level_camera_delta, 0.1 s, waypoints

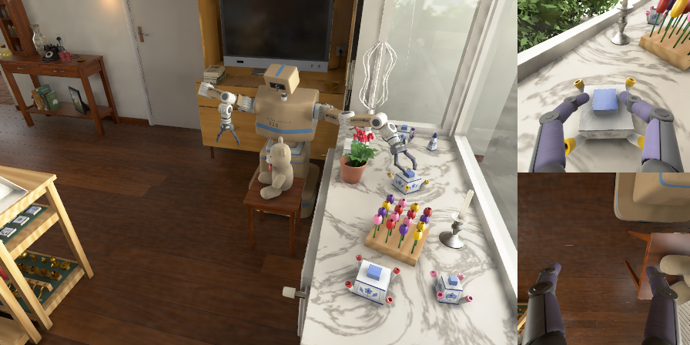R -230 1126 2014, 0 100 0, 96 0 -28, 126, tips 0 -74 146, 0 74 147. L 743 999 1467, 33 53 -78, -92 0 -39, 45, tips 0 31 146, 0 -30 146. Base. Camera 1110, -1 56 83, 100 2 0

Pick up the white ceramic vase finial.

R500500500500500500500 L504482509500500500501t500500501i500499501 B500501500
